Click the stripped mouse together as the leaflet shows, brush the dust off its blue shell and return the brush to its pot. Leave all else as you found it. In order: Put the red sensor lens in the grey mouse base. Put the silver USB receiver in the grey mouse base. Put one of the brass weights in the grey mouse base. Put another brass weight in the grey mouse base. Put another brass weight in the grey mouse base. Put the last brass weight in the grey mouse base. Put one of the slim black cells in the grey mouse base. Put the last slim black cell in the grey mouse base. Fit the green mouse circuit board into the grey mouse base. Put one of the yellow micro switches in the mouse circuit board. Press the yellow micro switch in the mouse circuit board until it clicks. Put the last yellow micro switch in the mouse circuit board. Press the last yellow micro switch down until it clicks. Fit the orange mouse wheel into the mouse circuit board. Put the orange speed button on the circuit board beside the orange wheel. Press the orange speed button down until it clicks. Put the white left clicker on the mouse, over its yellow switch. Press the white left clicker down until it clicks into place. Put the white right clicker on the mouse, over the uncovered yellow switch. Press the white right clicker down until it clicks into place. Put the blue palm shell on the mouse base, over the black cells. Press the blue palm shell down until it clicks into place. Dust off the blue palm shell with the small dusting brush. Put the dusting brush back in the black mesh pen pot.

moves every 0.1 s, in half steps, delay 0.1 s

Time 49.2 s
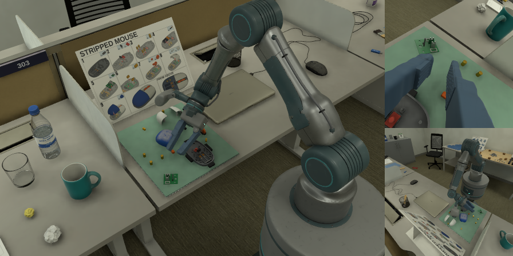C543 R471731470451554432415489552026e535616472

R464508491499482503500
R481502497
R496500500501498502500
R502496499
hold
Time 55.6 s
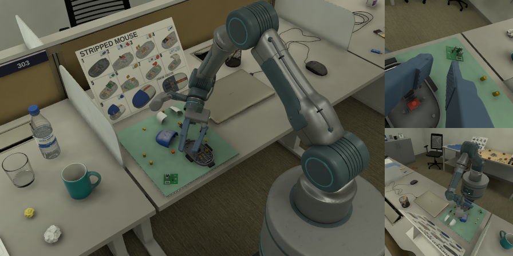C543 R481730467472554420404486524027e535618474

R391510474498516501500
R403512478498516501500
R422512483498514501500
R445508487498510501500
R468504491498506501500
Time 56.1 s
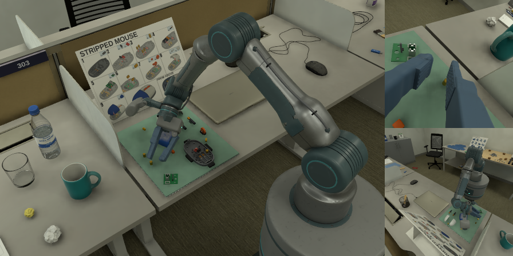C543 R456733462464553423407488535027e524624469

R488500496
hold
hold
hold
hold
hold
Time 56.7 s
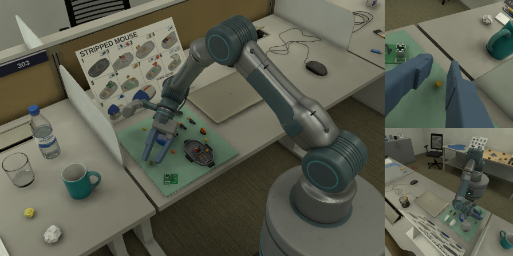C543 R453733461462552424408488537027e522625469

R504498500
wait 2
R502496499
hold
R502504499
R502514499
R502520499
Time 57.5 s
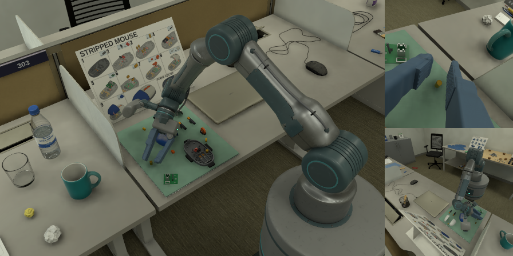C543 R453734461462552424408488537027e522626469

R502516499
R504508499
R506502498
hold
R504498499
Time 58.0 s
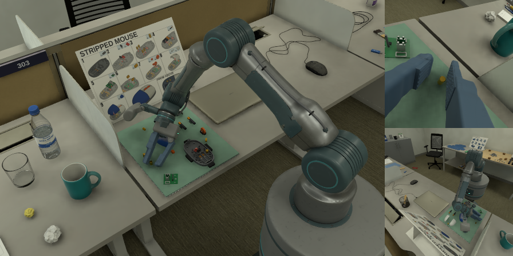C543 R454738461462552424408488537027e521628470

R504496499500498500482
hold
R502498499
hold
hold
